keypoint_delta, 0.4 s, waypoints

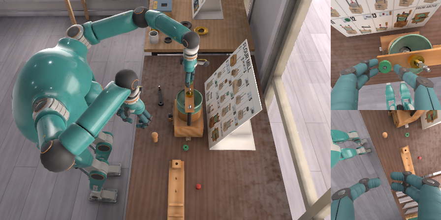R -143 875 627, 0 100 0, 95 0 -33, 19, tips 0 -19 129, 12 17 131, -12 17 130. L 76 979 940, -1 100 -1, -22 -1 -98, 33, tips 0 25 145, 12 -25 147, -12 -25 147. Base. Camera 1221, -3 79 62, 100 3 0

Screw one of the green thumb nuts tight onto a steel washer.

R500500500t500500500i500500500m500500500 L502500501542501514458500485t500500500i500500500m500501500 B500500500
